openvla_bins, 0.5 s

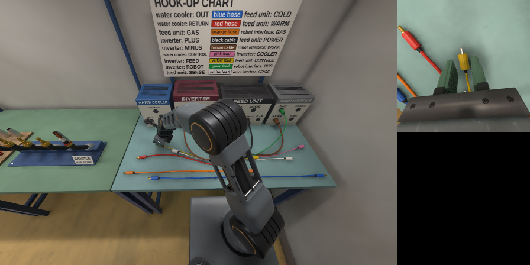R -208 51 722, -39 50 77, 30 -73 62, 27. Base. Camera 628, 0 -65 -76

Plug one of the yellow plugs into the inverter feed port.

127 142 145 129 127 128 72 128 128 128
